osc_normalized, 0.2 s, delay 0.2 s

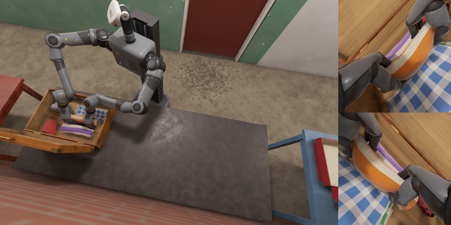R 630 -222 812, -4 -1 -100, 85 53 -5, 18, tips 17 28 123, 25 62 125, 6 63 124, -14 58 121. L 578 -80 814, -5 -1 -100, -99 -9 5, 17, tips 17 -29 124, 25 -63 125, 6 -63 124, -14 -57 121. Base. Camera 635 623 1999, -35 -18 -92, -52 85 3

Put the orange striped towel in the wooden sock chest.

[-0.010, -0.002, -0.007, 0.000, 0.000, 0.000, 0.64, 0.000, 0.000, 0.000, 0.000, 0.000, 0.000, 0.000, 0.000, 0.000, 0.000, 0.000, 0.000, -0.007, -0.002, -0.007, 0.000, 0.000, 0.000, 0.69, 0.000, 0.000, 0.000, 0.000, 0.000, 0.000, 0.000, 0.000, 0.000, 0.000, 0.000, 0.000, 0.000, 0.000, 0.000]
